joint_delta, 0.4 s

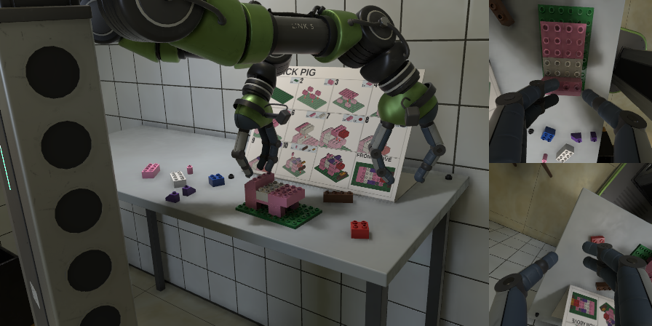R joints 6 -22 106 -30 -55 -130, 365 -297 873, 1 0 -100, -70 71 -1, 33, tips 0 -26 146, 12 24 147, -12 24 147. L joints -39 -4 85 29 -108 50, 279 -5 837, 1 0 -100, -99 -15 -1, 30, tips 0 24 145, 12 -23 146, -12 -23 146. Torso joints 786. Base. Camera -265 -711 1138, 56 77 -31, 80 -60 -6

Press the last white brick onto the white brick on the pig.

R531512491508503484501t500500500i500500500m500500500 L510471548485496453536t500522500i500479500m500478500 B500500500
